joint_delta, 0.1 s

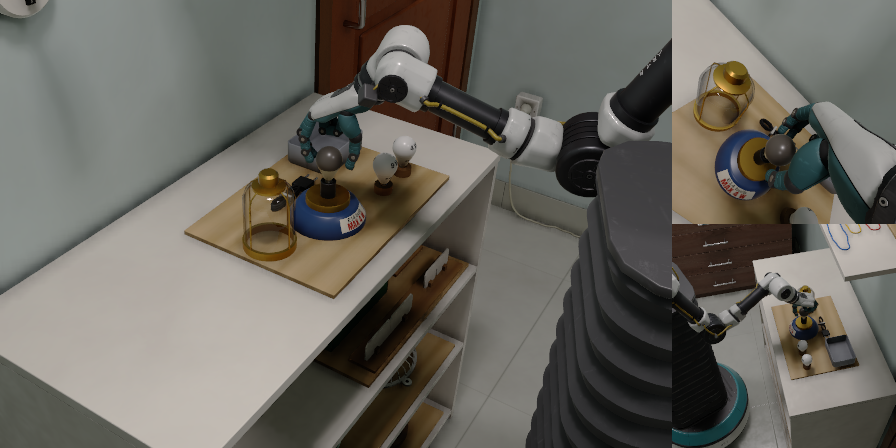R joints 16 11 96 5 -76 12, 526 -313 131, 0 1 -100, 98 -18 0, 53, tips 15 13 125, 24 81 126, 6 81 125, -10 40 66, -22 39 59. Torso joints 442. Base. Camera 326 796 803, 13 -80 -58, -98 -19 3

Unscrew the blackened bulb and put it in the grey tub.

R525417445263467744501t500500500i500500500m500500500r500500500l500500500 B500500500
